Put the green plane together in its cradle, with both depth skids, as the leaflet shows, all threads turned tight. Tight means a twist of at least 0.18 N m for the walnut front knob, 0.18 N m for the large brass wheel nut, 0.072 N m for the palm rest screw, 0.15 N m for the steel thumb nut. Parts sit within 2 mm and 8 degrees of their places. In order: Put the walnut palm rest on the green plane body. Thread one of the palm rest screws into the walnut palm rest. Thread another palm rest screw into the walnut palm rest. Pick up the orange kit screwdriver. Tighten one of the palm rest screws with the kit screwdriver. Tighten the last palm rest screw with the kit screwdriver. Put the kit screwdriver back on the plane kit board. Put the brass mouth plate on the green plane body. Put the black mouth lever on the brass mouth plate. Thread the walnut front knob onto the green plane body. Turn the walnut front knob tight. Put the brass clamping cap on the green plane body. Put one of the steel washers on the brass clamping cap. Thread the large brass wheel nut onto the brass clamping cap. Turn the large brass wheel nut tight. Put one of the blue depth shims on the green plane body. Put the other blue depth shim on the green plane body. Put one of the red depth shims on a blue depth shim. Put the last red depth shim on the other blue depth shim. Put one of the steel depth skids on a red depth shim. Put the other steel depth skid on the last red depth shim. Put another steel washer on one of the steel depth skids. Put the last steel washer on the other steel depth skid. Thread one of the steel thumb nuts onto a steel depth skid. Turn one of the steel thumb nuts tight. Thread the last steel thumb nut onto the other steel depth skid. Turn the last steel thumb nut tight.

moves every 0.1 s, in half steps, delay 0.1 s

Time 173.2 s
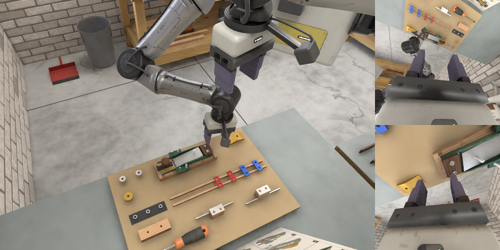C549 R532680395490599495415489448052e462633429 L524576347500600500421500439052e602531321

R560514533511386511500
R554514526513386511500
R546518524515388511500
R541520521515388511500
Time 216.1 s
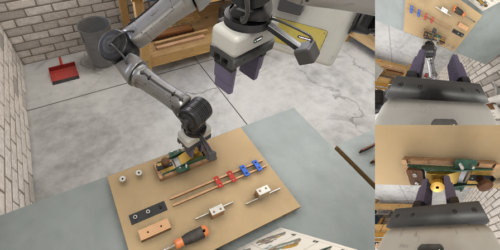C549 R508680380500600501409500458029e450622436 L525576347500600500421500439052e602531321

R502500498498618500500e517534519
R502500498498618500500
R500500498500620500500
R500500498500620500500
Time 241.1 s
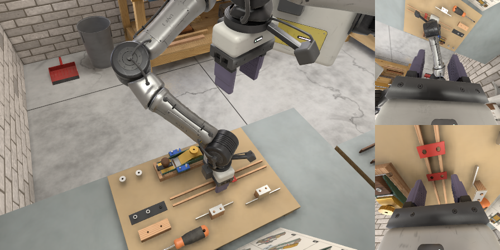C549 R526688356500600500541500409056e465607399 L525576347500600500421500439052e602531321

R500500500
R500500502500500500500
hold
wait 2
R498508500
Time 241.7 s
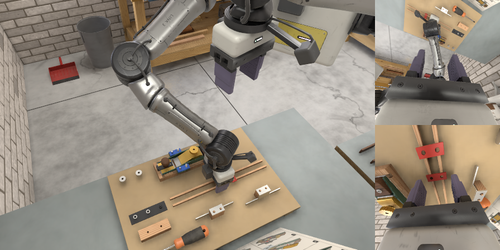C549 R526688356500600500541500409056e465607399 L525576347500600500421500439052e602531321

R498516500
R500518500
R500512500
R500506500
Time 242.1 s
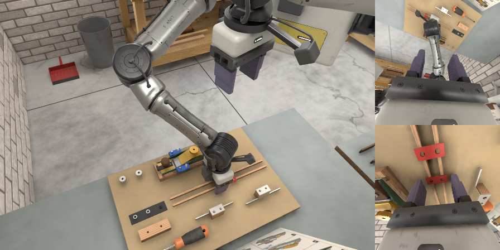C549 R525691356500600500541500409056e466609400 L525576347500600500421500439052e602531321

hold
hold
R500500500500500500495
hold
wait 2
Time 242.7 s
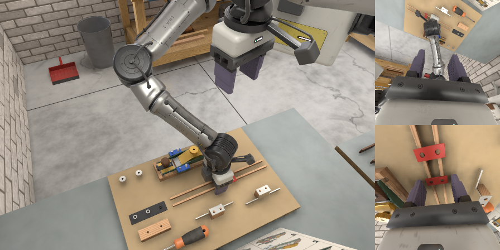C549 R525691356500600500541500409051e466609400 L525576347500600500421500439052e602531321

hold
R500500500500500500495
hold
R500500500500500500495
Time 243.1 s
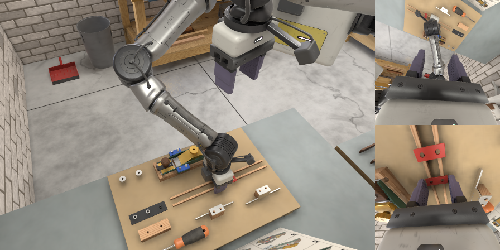C549 R525691356500600500541500409042e466609400 L525576347500600500421500439052e602531321

hold
R500500500500500500495
hold
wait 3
R500496500
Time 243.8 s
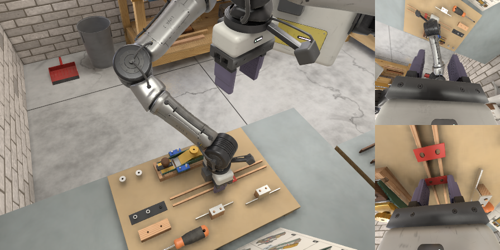C549 R525691356500600500541500409041e466609400 L525576347500600500421500439052e602531321

R500490500500504500500
R496472504500516500500
R487452511500530500500
R464440527500554500500
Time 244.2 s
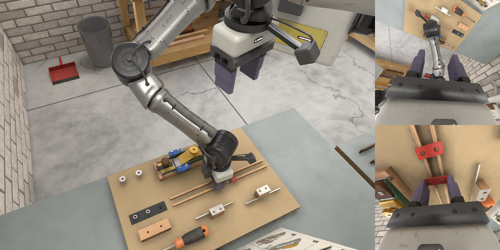C549 R524685357500600500530500405041e463607401 L525576347500600500421500439052e602531321

R442438546500576500500
R425450563500586500500
R417462570500588500500e431482597
R414476574500588500500e436484605
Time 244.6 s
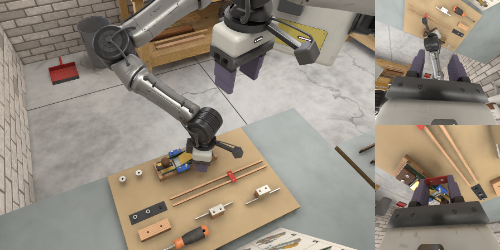C549 R509674369500600499470499405041e449603418 L525576347500600500421500439052e602531321

R414486572500586500500e448490608
R427508563502586498500e465504598
R442526550500582500500e478512581
R466538530500564500500
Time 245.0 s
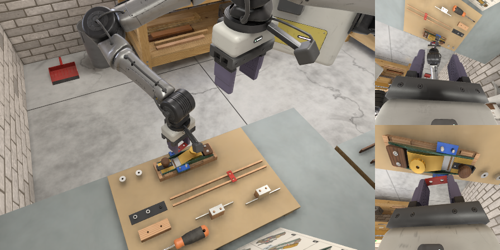C549 R493675383500600500419500442041e440603439 L524576347500600500421500439052e602531321

R485538513500542500500
R496524502500522500500
hold
hold
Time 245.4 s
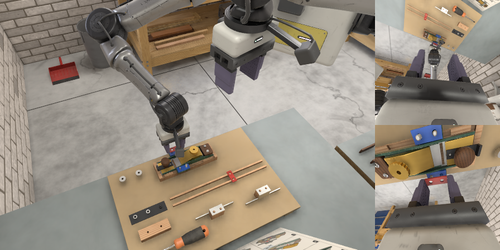C549 R491680385500600500409500459041e441606443 L525576347500600500421500439052e602531321

hold
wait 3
R500508500
R500514500
R500516500
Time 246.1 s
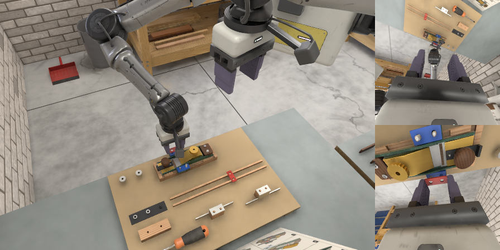C549 R491682385500600500409500459041e441607442 L525576347500600500421500439052e602531321

R500516500
R500512500
R500508500
hold
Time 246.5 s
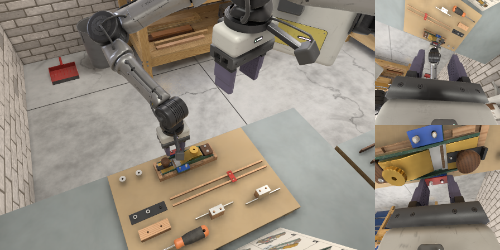C549 R491684385500600500409500459041e441608442 L524576347500600500421500439052e602531321

hold
R500502500500500500510
R500502500500500500507
hold
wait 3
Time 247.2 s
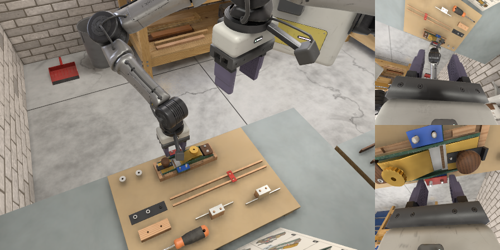C549 R491684385500600500409500459048e442608442 L525576347500600500421500439052e602531321

R500496500
R500490500
R500474500
R500452500
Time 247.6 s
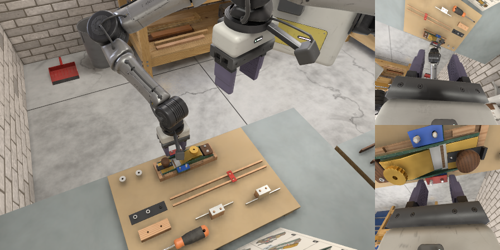C549 R492680385500600500409500459048e441607443 L525576347500600500421500439052e602531321

R521446492500490500508
R558462474500472500500
R595488459500446500500e533506404
R616512451500416500500
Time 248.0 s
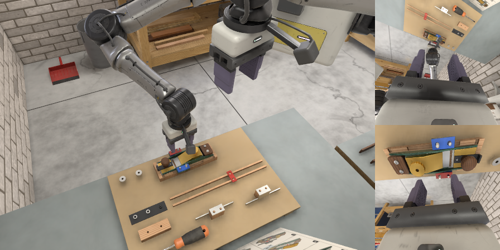C549 R503674380500600500420500440056e444605432 L524576347500600500421500439052e602531321

R618524449500396502500
R620530451502392500500
R616532455502390500500
R606534456500390500500e586500400
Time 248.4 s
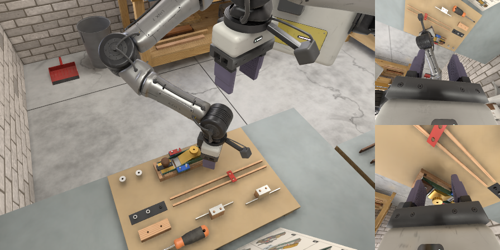C549 R529680369500600501487501401056e460609406 L525576347500600500421500439052e602531321

R581536466498406500500
R554538478500432500500
R527530490500460500500
R510512497
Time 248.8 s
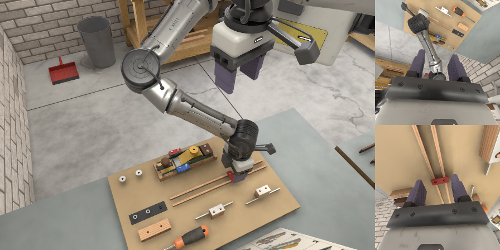C549 R542688364499600500541500409056e473610394 L525576347500600500421500439052e602531321

hold
R500500500500500498500
hold
R500500500500500500500
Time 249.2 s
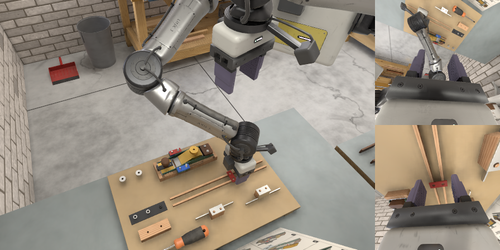C549 R542688364500600500541500409056e473610394 L525576347500600500421500439052e602531321

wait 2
R498508500
R498516500500502500500
R498516502
R500512500
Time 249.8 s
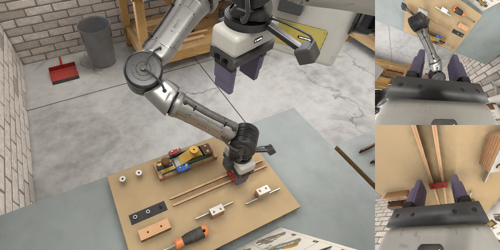C549 R542690364500600500541500409056e474612395 L525576347500600500421500439052e602531321

hold
R500502498
R500500500500500500495
hold
R500500500
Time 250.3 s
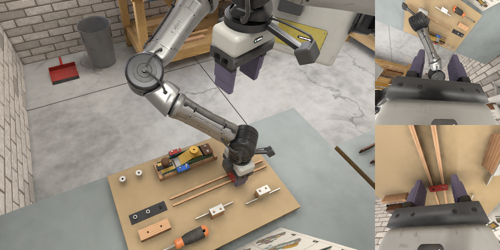C549 R542691364500600500541500409056e474612395 L525576347500600500421500439052e602531321

hold
hold
R500500500500500500495
hold
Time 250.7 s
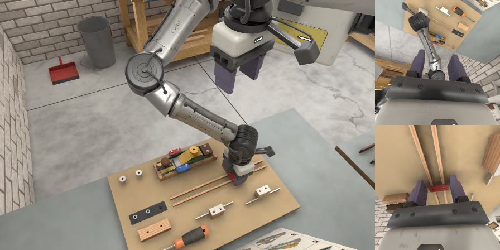C549 R542691364500600500540500409046e474612395 L525576347500600500421500439052e602531321

R500500500500500500495
hold
R500500500500500500495
hold
